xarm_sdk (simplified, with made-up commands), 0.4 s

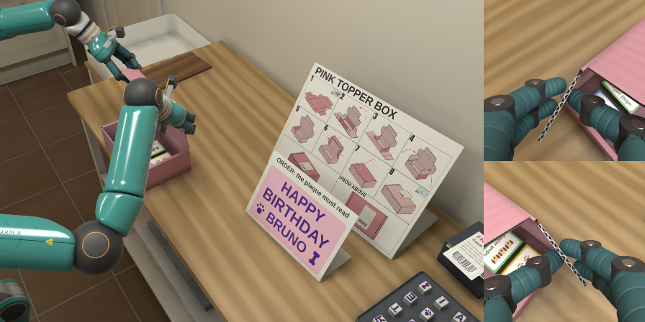R 613 -128 185, 48 38 -79, 65 -76 4, 2, tips 0 -9 145, 12 4 146, -12 16 148. L 611 129 184, 48 -37 -79, -65 -75 -5, 4, tips 0 11 146, 12 -6 146, -12 -13 148. Base. Camera 240 -939 912, 41 60 -69, 83 -56 0
right.set_servo_cartesian([613.4, -127.6, 184.8, 177.4, -37.7, 42.2])
right.set_gripper_position(12)
right.move_thumb(0.0, -9.0, 145.0)
right.move_index(11.5, 4.1, 146.0)
right.move_middle(-11.5, 15.6, 148.1)
left.set_servo_cartesian([610.9, 128.7, 183.7, -176.7, -37.4, -43.0])
left.set_gripper_position(27)
left.move_thumb(0.0, 11.3, 145.6)
left.move_index(11.5, -6.3, 146.3)
left.move_middle(-11.5, -13.3, 147.9)
base.move(0.0, 0.0, 0.0)

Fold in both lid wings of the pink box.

right.set_servo_cartesian([596.7, -108.3, 179.8, 179.3, -42.4, 11.1])
right.set_gripper_position(0)
right.move_thumb(0.0, 15.6, 130.1)
right.move_index(11.5, -12.2, 135.6)
right.move_middle(-11.5, -14.0, 134.2)
left.set_servo_cartesian([593.7, 109.2, 179.3, -177.9, -42.4, -12.4])
left.set_gripper_position(0)
left.move_thumb(0.0, -12.1, 131.7)
left.move_index(11.5, 12.4, 135.6)
left.move_middle(-11.5, 13.3, 134.5)
base.move(-0.1, 0.1, 0.0)
